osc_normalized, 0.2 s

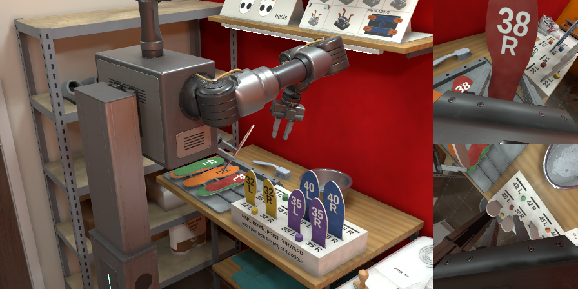R 517 -60 1076, -18 17 -97, 82 -52 -25, 32. L 495 178 934, 52 -67 -53, -79 -61 0, 64. Base. Camera -682 -1155 1722, 59 71 -39, 76 -65 -4

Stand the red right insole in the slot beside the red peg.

[0.062, 0.283, 0.056, 0.046, 0.078, -0.203, 0.41, -0.005, -0.093, 0.039, -0.053, -0.105, -0.088, -0.02, 0.000, 0.000, 0.000]
